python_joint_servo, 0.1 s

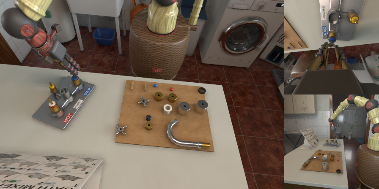R joints 42 26 27 74 -5 74 -28, 432 -393 142, -32 18 -93, -23 -97 -11, 23. Torso joints 205. Camera 952 -96 686, -60 1 -80, -5 100 5
arm.servo_j([0.736, 0.449, 0.473, 1.297, -0.085, 1.285, -0.487])
arm.gripper.move(0.023)
torso.move(0.205)

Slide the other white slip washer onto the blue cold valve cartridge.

arm.servo_j([0.735, 0.459, 0.482, 1.299, -0.086, 1.264, -0.484])
arm.gripper.move(0.022)
